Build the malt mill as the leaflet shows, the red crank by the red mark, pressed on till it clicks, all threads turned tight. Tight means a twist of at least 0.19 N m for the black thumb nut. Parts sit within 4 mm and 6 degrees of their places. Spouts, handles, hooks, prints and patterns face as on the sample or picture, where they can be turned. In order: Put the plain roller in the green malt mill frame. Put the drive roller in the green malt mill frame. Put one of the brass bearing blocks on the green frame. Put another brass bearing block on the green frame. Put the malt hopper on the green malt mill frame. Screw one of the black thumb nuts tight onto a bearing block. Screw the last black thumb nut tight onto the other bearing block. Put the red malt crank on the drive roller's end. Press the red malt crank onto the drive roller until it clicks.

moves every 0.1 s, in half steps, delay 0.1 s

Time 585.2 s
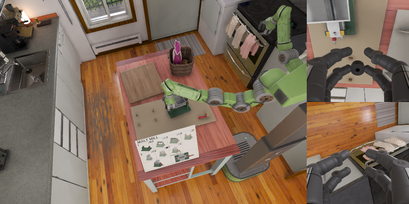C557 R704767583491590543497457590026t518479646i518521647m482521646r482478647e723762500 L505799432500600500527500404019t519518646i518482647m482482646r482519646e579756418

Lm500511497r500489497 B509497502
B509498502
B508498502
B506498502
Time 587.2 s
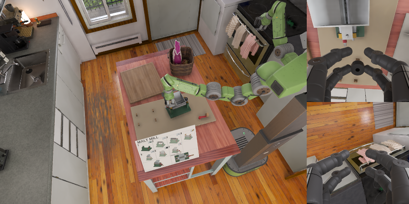C557 R700767597490590542495457590026t518479646i518521647m482521646r482478647e720762515 L504799442500600500529500404019t519518646i518482647m482482647r482518647e578756430

B509498502
B508498502
B507498502
Lr500488495 B506498502
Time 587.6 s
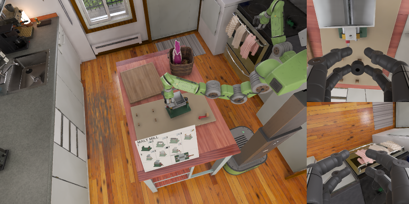C557 R698767601489590542494457590026t518479646i518521647m482521646r482478647e720762519 L504799444500600500530500404019t519518646i518482647m482482647r482518647e578756433

B504499501
B503499500
hold
Lm500512495r500488496
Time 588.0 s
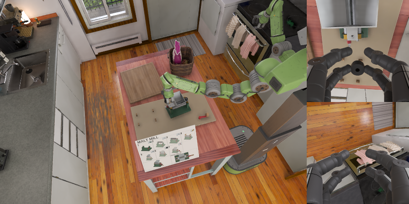C557 R698767602489590542494457590026t518479646i518521647m482521646r482478647e719762520 L504799445500600500530500405019t519518646i518482647m482482647r482518646e578756434

B502500501
B504499501
B505498502
Lm500512496 B506498502
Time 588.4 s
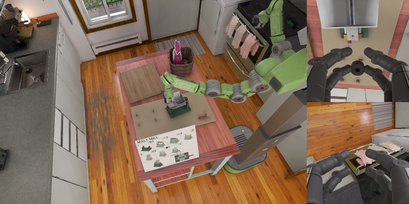C557 R698767603489590542494457590026t518479646i518521647m482521646r482478647e719762521 L503799445500600500530501405019t519518646i518482647m482482646r482518646e578756435

B508498502
B509498502
B509497502
Lr500487496 B510497502
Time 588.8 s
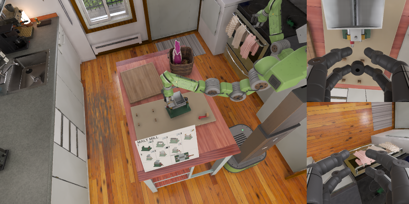C557 R697767607489590542494457590026t518479646i518521647m482521646r482478647e718762525 L503799448500600500530500405019t519518646i518482647m482482646r482518646e578756437

B510497502
B510497503
Lr500487496 B510497503
B510497503
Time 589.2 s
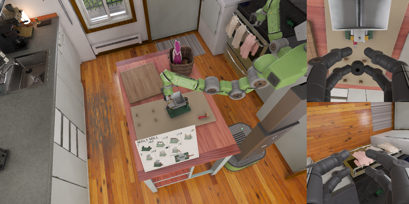C557 R695767611489590542493457590026t518479646i518521647m482521646r482478647e718762529 L503799451500600500531500405019t519518646i518482647m482482646r482518646e577756441

Lm500513496 B509498502
Lr500487496 B507498502
B506498501
Lm500513496 B505498501
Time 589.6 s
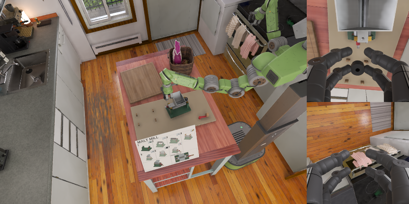C557 R694767615488590542492457590026t518479646i518521647m482521646r482478647e717762533 L502799454500600500532500405019t519518646i518482647m482482646r482518647e577756444

B503499501
B502500501
Lm500513496
B502499500
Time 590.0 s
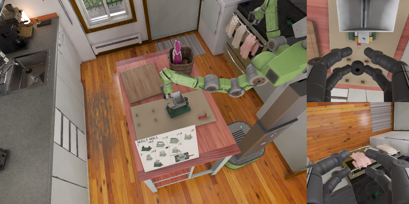C557 R693767616488590542492457590026t518479646i518521647m482521646r482478647e716762535 L502799454499600500532500405019t519518646i518482647m482482647r482518647e577756445

B503499500
B504499501
B505498502
B507497502
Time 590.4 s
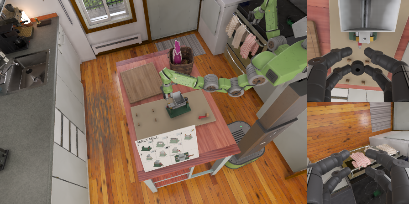C557 R693767618488590542492457590026t518479646i518521647m482521646r482478647e716762536 L502799455500600500532500405019t519518646i518482647m482482647r482518647e577756446

B509497502
B510498502
B510498502
B510497502
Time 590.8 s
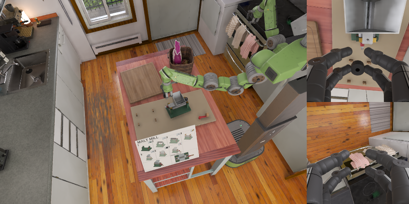C557 R691767622488590542491457590026t518479646i518521647m482521646r482478647e715762541 L502799458499600500533500406019t519518646i518482647m482482647r482518647e576756450

B510497503
B510497503
B509497502
B509497502
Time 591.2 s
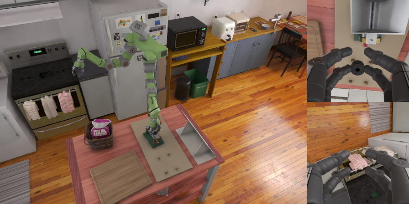C544 R308828688461590481413457475026t518479646i518521647m482521646r482478647e384823726 L503860531500600499587500549019t519518646i518482647m482482647r482518647e498817606

Lm500514495r500486495 B508498502
B507498502
B505498501
B504499501
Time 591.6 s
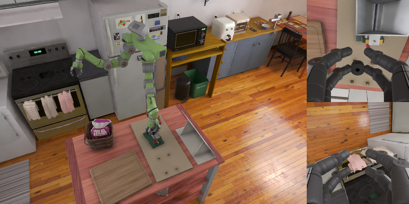C544 R305828686461590480413457475026t518479646i518521647m482521646r482478647e381823725 L500860530500600500587500550019t519518646i518482647m482482647r482518647e495817605

B503500501
hold
hold
B502499500
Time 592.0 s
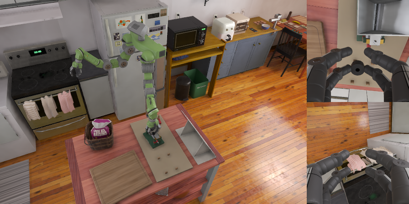C544 R304828685461590480413457475026t518479646i518521647m482521646r482478647e379823724 L500860530500600500587500550019t519518646i518482647m482482647r482518647e495817605

B504498501
B505498501
B506498502
B508498502
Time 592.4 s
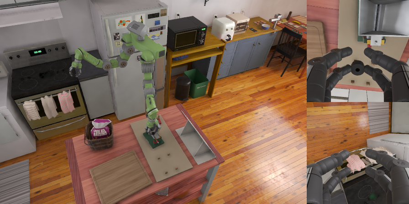C544 R302828685461590480413457474026t518479646i518521647m482521646r482478647e377823723 L499860530500600499587500550019t519518646i518482647m482482647r482518647e493817604

B509497502
B509497502
B510497503
B510497503
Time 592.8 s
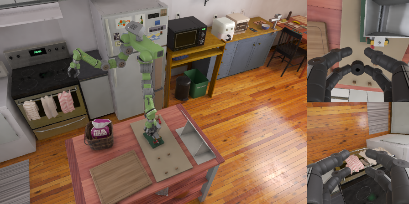C544 R299828682461590480414457474026t518479646i518521647m482521646r482478647e374823722 L496860529500600500586500551019t519518646i518482647m482482647r482518647e490817604

B510497502
B510497502
B510498502
B509498503
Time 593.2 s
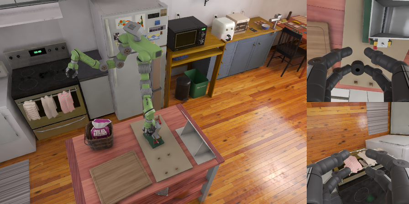C544 R294828680461590480414457473026t518479646i518521647m482521646r482478647e369823719 L493860528500600499586500551019t519518646i518482647m482482647r482518647e486817602

B508498502
B507498502
Lr500486494 B505498501
B504498501
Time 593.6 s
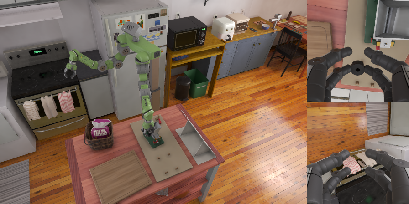C544 R292828677462590480414457473026t518479646i518521647m482521646r482478647e367823718 L491860527500600500585500552019t519518646i518482647m482482647r482518647e484817602

hold
Lm500515494r500486495
B501500500
B502500501
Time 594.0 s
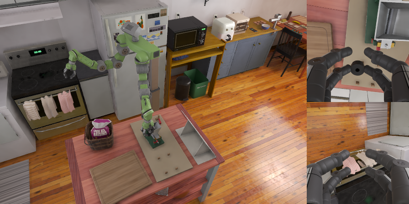C544 R291828678462590479414457473026t518479646i518521647m482521646r482478647e366823718 L491860527500600499585500552019t519518646i518482647m482482647r482518646e483817602

B504499501
B505498501
B507498502
B508498502
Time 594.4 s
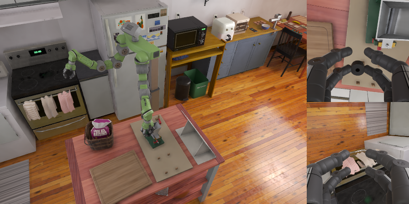C544 R290828676461590479414457472026t518479646i518521647m482521646r482478647e364823717 L490860526500600500585500552019t519518646i518482647m482482646r482518646e482817601

B509498502
B509497502
B510497503
B510497503
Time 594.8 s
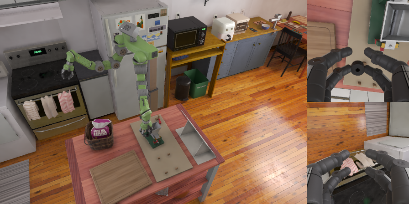C544 R285828674462590479414457472026t518479646i518521647m482521646r482478647e360823715 L487860525500600500585500553019t519518646i518482647m482482646r482518646e479817600

B510497502
B510497502
Lm500514495 B510497502
Lr500486496 B509497503
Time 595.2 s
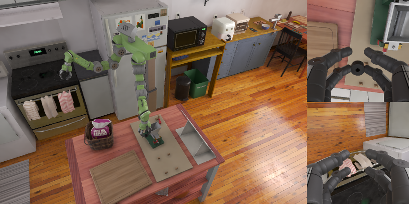C544 R281828671462590479414457471026t518479646i518521647m482521646r482478647e355823713 L484860524500600499585500553019t519518646i518482647m482482646r482518646e475817599

B507498502
B506498502
Lr500485495 B505499501
B504499501
